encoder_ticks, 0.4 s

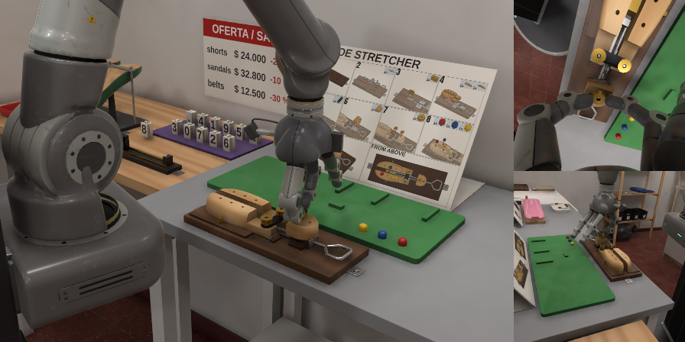R joints -13 12 -16 131 -6 43 -52, 447 -17 74, 0 0 -100, 84 55 0, 17, tips 0 -21 158, 30 125 157, 0 19 160, -30 124 157. Torso joints 744. Camera -159 -745 547, 53 75 -39, 82 -57 1
1902,2188,1863,3538,1982,2542,1458,17,0,-21,158,30,125,157,0,19,160,-30,124,157,744

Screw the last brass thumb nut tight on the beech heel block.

1839,2194,1793,3536,2009,2546,1781,11,0,-19,156,30,119,161,0,15,158,-30,119,162,744
